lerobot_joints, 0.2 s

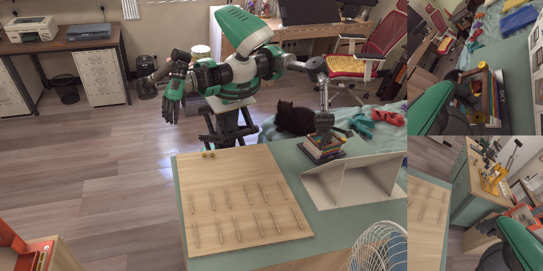R joints 129 102 -69 128 -100 115 -126, 327 -449 309, 0 0 -100, 76 -65 0, 96, tips 15 -12 123, 21 106 124, 4 106 125, -13 107 122, -28 104 102. L joints 120 10 -121 59 105 -110 151, 581 160 108, -2 -2 -100, 38 -92 1, 18, tips 15 -30 124, 24 -62 125, 7 -62 125, -10 -43 56, -22 -42 51. Torso joints 191. Base. Camera 1133 -711 925, -68 32 -66, 42 91 0
{"right_j1.pos": 129.4, "right_j2.pos": 101.8, "right_j3.pos": -68.8, "right_j4.pos": 127.5, "right_j5.pos": -99.7, "right_j6.pos": 114.8, "right_j7.pos": -125.9, "right_grip.pos": 100, "right_thumb_x.pos": 15.0, "right_thumb_y.pos": -12.1, "right_thumb_z.pos": 123.1, "right_index_x.pos": 21.1, "right_index_y.pos": 105.7, "right_index_z.pos": 124.2, "right_middle_x.pos": 4.0, "right_middle_y.pos": 106.3, "right_middle_z.pos": 125.3, "right_ring_x.pos": -12.5, "right_ring_y.pos": 106.7, "right_ring_z.pos": 121.6, "right_little_x.pos": -28.1, "right_little_y.pos": 104.4, "right_little_z.pos": 102.2, "left_j1.pos": 119.6, "left_j2.pos": 10.5, "left_j3.pos": -121.5, "left_j4.pos": 59.1, "left_j5.pos": 104.7, "left_j6.pos": -110.1, "left_j7.pos": 150.9, "left_grip.pos": 18, "left_thumb_x.pos": 15.2, "left_thumb_y.pos": -29.6, "left_thumb_z.pos": 124.2, "left_index_x.pos": 23.5, "left_index_y.pos": -61.8, "left_index_z.pos": 124.8, "left_middle_x.pos": 6.5, "left_middle_y.pos": -62.4, "left_middle_z.pos": 125.2, "left_ring_x.pos": -10.4, "left_ring_y.pos": -42.6, "left_ring_z.pos": 55.7, "left_little_x.pos": -21.9, "left_little_y.pos": -41.6, "left_little_z.pos": 51.0, "t1.pos": 190.8, "forward.pos": 0.0, "left.pos": 0.0, "turn_left.pos": 0.0}

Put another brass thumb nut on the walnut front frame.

{"right_j1.pos": 129.4, "right_j2.pos": 101.8, "right_j3.pos": -68.7, "right_j4.pos": 127.5, "right_j5.pos": -99.7, "right_j6.pos": 114.8, "right_j7.pos": -125.9, "right_grip.pos": 100, "right_thumb_x.pos": 14.9, "right_thumb_y.pos": -12.0, "right_thumb_z.pos": 123.1, "right_index_x.pos": 21.1, "right_index_y.pos": 105.6, "right_index_z.pos": 124.3, "right_middle_x.pos": 3.9, "right_middle_y.pos": 106.3, "right_middle_z.pos": 125.3, "right_ring_x.pos": -12.6, "right_ring_y.pos": 106.7, "right_ring_z.pos": 121.6, "right_little_x.pos": -28.1, "right_little_y.pos": 104.3, "right_little_z.pos": 102.2, "left_j1.pos": 120.0, "left_j2.pos": 10.7, "left_j3.pos": -121.9, "left_j4.pos": 61.3, "left_j5.pos": 103.4, "left_j6.pos": -109.0, "left_j7.pos": 151.7, "left_grip.pos": 3, "left_thumb_x.pos": 16.2, "left_thumb_y.pos": -42.6, "left_thumb_z.pos": 120.2, "left_index_x.pos": 22.7, "left_index_y.pos": -57.6, "left_index_z.pos": 123.8, "left_middle_x.pos": 6.4, "left_middle_y.pos": -56.7, "left_middle_z.pos": 123.1, "left_ring_x.pos": -10.6, "left_ring_y.pos": -42.7, "left_ring_z.pos": 55.5, "left_little_x.pos": -21.4, "left_little_y.pos": -41.6, "left_little_z.pos": 50.9, "t1.pos": 190.8, "forward.pos": 0.0, "left.pos": 0.0, "turn_left.pos": 0.0}
